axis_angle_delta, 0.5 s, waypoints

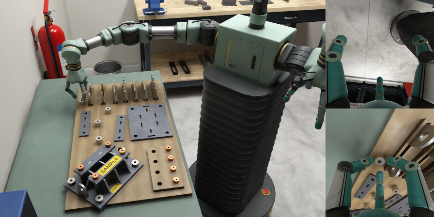R 534 -601 916, 0 0 -100, -76 64 1, 34, tips 0 -25 147, 21 13 147, -21 13 147. L 333 360 1187, 0 0 -100, 0 -100 0, 142, tips 0 82 147, 71 -41 147, -71 -41 147. Base. Camera 1208 510 1753, -61 -53 -60, -65 76 -1

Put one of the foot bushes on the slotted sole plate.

right position: 0.1 0.3 -2.9; rotation: -0.07 -0.77 -0.63 0.8; gripper: 3.4; thumb: 0.0 0.0 0.0; index: 0.1 0.1 0.0; middle: -0.1 0.1 0.0
left position: 0.1 0.0 0.0
base: 0.0 0.0 0.0
